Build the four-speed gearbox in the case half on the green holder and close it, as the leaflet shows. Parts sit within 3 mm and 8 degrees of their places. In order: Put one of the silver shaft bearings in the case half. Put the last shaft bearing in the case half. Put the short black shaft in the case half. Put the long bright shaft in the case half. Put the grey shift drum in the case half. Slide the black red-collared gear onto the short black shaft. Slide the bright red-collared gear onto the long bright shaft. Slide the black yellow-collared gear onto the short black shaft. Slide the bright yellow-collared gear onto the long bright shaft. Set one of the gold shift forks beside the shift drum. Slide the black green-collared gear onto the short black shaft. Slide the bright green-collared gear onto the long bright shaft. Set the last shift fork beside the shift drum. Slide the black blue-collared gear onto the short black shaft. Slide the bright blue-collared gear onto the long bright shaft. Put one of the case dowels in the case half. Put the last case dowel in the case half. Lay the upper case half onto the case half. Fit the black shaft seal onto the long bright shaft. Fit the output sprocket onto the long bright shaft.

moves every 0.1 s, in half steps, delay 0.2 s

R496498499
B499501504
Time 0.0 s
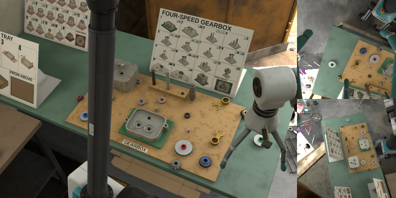C550 R559716379500600500417500556175t500404700i583548700m417548700e578684302

B497504514
B494509527
B491513540
B489517552
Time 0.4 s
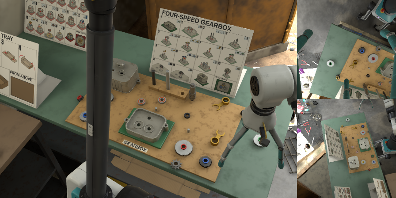C550 R557716382499600500416499554175t500404700i583548700m417548700e577684305

B487519561
B485521568
B484521572
B484522573
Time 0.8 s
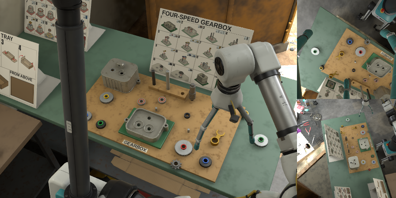C550 R540716398500600500409500542175t500404700i583548700m417548700e571684327

B484521572
R501498498 B485520568
B486519561
B489516551
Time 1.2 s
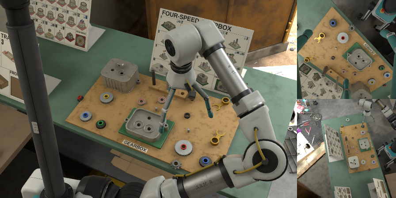C550 R506716420500600499402500518175t500404700i583548700m417548700e557684355

B491512541
B494509528
B497505514
hold
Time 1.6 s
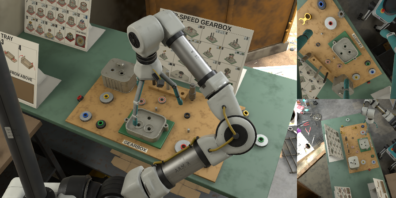C550 R486716429500600500400500504175t500404700i583548700m417548700e543684373

R500498497
hold
hold
hold
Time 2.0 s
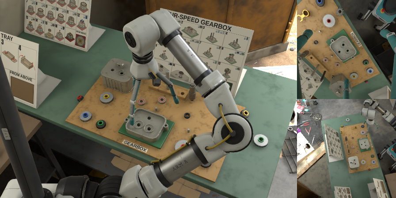C550 R483716430500600500400500502175t500404700i583548700m417548700e541685376

R498508509t500503500i497499500m503499500e504514511
R501522524500498500500t500509500i492496500m508496500e506524518
R506542546500494500500t500512500i490494500m510494500e504528527
R509560564500492500500t500511500i491494500m509494500
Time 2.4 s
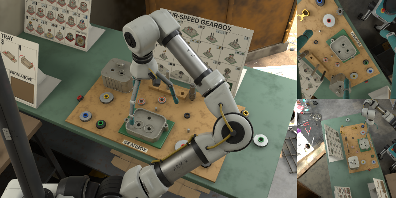C550 R483716430500600500400500502175t500405700i583548700m417548700e540685376

R513572578500490500500t500511500i491494500m509494500
R515580585501488498500t500511500i491495500m509495500
R516584591501488498500t500511500i490495500m510495500
R516586591503488500500t500511500i490495500m510495500
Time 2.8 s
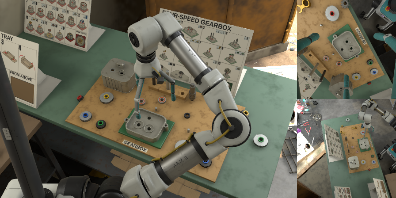C550 R485727442500600499400500497144t500422700i568539700m432539700e540689381

R515588592502488501500t500511500i490494500m510494500
R516588591502488501500t500511500i491494500m509494500e491524539
R516588594501488498500t500511500i490494500m510494500e486518543
R517586592503490500500t500511500i490494500m510494500
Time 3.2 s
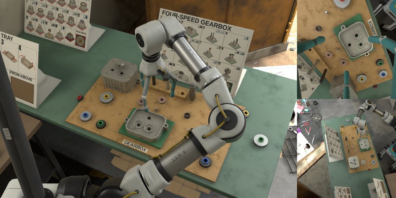C550 R488742457500600499400499490115t500437700i556532700m444532700e539693388

R516586591503490500500t500511500i490494500m510494500
R516586591503490500500t500512500i490494500m510494500
R516584588501490498500t500512500i490494500m510494500
R512578580t500512500i489494500m511494500
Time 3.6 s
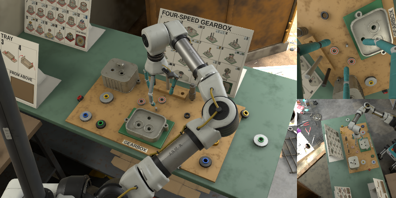C550 R490755471499600499401499485089t500449700i545526700m455526700e536696396

R510568557503496500500t500512500i489494500m511494500
R505554532t500504499i495498499m505498499
R501532514t500514497i483491496m517491496
Rt500502500i497498500m503498500
